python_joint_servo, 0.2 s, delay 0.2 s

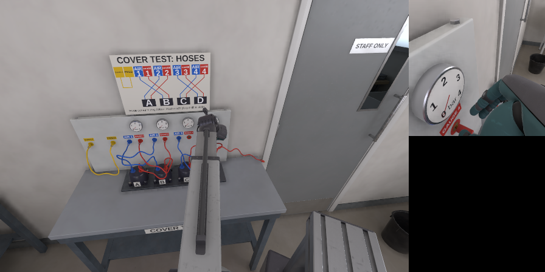R joints 67 97 118 159 59 -87, 306 -704 1110, 51 -38 -78, -74 -65 -17, 28, tips 21 27 122, 21 68 123, 4 73 122, -13 69 117, -23 51 100. Torso joints 699. Base. Head -64 35. Camera -9 90 1696, 35 -74 -58, -90 -43 0
arm.servo_j([1.168, 1.700, 0.118, 2.769, 1.023, -1.526])
arm.gripper.move(0.028)
arm.move_thumb(0.021, 0.027, 0.122)
arm.move_index(0.021, 0.068, 0.123)
arm.move_middle(0.004, 0.073, 0.122)
arm.move_ring(-0.013, 0.069, 0.117)
arm.move_little(-0.023, 0.051, 0.100)
torso.move(0.699)
base.move(0.000, 0.000, 0.000)
head.move(-1.123, 0.615)

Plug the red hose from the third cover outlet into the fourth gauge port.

arm.servo_j([1.126, 1.630, 0.089, 2.562, 0.885, -1.216])
arm.move_index(0.021, 0.067, 0.123)
arm.move_middle(0.004, 0.073, 0.123)
arm.move_ring(-0.013, 0.074, 0.119)
arm.move_little(-0.024, 0.059, 0.105)
